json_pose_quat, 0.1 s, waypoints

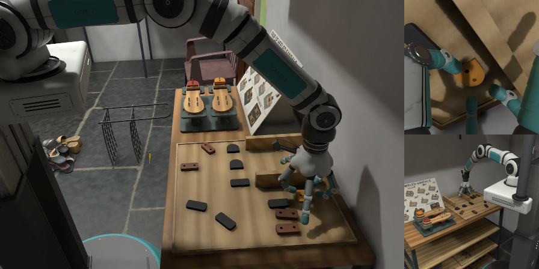R 692 -237 831, 0 0 -100, 97 -23 0, 51, tips 0 -33 134, 113 -37 129, 20 27 134, -19 27 134, -111 -36 131. Base. Camera 297 -762 1442, 17 81 -56, 97 -24 -4
{"arm": {"position": [0.692, -0.237, 0.831], "rotation": [0.000, -0.783, -0.621, 0.001], "gripper": 0.051, "thumb": [0.000, -0.033, 0.134], "index": [0.113, -0.037, 0.129], "middle": [0.020, 0.027, 0.134], "ring": [-0.019, 0.027, 0.134], "little": [-0.111, -0.036, 0.131]}, "base": [0.000, 0.000, 0.000]}

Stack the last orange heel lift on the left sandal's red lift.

{"arm": {"position": [0.692, -0.238, 0.815], "rotation": [0.000, -0.782, -0.623, 0.000], "gripper": 0.046, "thumb": [0.000, -0.029, 0.132], "index": [0.112, -0.036, 0.130], "middle": [0.018, 0.024, 0.132], "ring": [-0.017, 0.024, 0.132], "little": [-0.113, -0.037, 0.129]}}
